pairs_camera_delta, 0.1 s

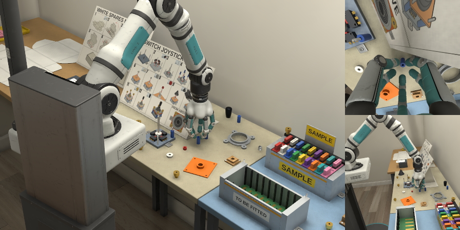R 102 68 2168, 0 85 52, 88 25 -41, 32, tips 0 -24 147, 22 -7 147, 14 20 147, -14 19 146, -23 -7 147. Base. Camera 2034, 0 -86 -52

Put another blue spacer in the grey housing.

position x=-1 y=+3 z=+4 rotation rx=+0.0 ry=+0.0 rz=-0.1 grip=-4 thumb thumb_x=+0 thumb_y=+4 thumb_z=+0 index index_x=-3 index_y=+1 index_z=+0 middle middle_x=-2 middle_y=-3 middle_z=+0 ring ring_x=+2 ring_y=-2 ring_z=+0 little little_x=+4 little_y=+1 little_z=+0
